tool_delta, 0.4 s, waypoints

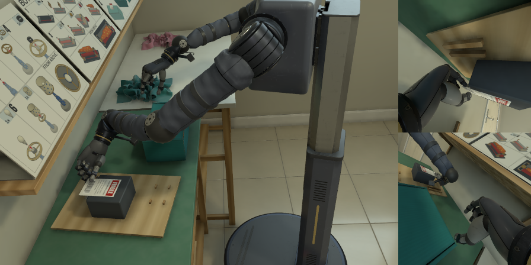R -257 709 1308, -33 91 -26, -71 -42 -56, 40, tips 15 9 124, 15 84 126, 6 44 74, -10 41 66, -21 39 59. L -425 792 897, -3 12 -99, 66 -74 -11, 6, tips 15 -32 125, 15 -62 126, 6 -43 74, -10 -40 66, -22 -39 60. Base. Camera 881, -5 58 82, 100 9 0

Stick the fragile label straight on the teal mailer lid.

R500500500500500500501t500500500i500500500m500500500r500500500l500500500 L495506499500500500494t500492500i502510500m500500500r500500500l500500499 B500500500
